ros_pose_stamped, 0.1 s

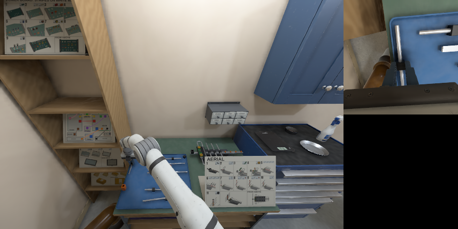R 607 455 826, 0 1 -100, 1 -100 -1, 17. Base. Camera 14 148 1619, 86 -2 -51, -2 -100 0
pose: {position: {x: 0.6073, y: 0.4548, z: 0.8260}, orientation: {x: -1.000, y: -0.004, z: 0.000, w: 0.003}}
gripper: {position: 0.0173}
base: {forward: 0.0000, left: 0.0000, turn_left: 0.000}

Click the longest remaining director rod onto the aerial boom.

pose: {position: {x: 0.6074, y: 0.4539, z: 0.8327}, orientation: {x: -1.000, y: -0.004, z: 0.000, w: 0.003}}
gripper: {position: 0.0002}
base: {forward: 0.0001, left: 0.0000, turn_left: 0.000}
